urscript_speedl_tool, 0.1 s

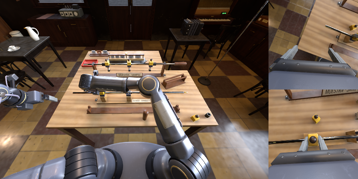R -241 552 451, -1 88 47, 100 0 1, 33. L -486 439 276, -12 91 40, 96 0 29, 110. Base. Head 0 50. Camera 675, 0 77 64, 100 0 0

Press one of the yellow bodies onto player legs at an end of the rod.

speedl(in_tool([-0.001, -0.001, 0.004, 0.00, 0.00, 0.00]), a=5) # right
rq_move(144) # right
speedl(in_tool([-0.002, 0.000, -0.003, 0.00, 0.00, 0.00]), a=5) # left
rq_move(0) # left
set_base([0.000, 0.000, 0.00])
set_head([0.00, 0.00])
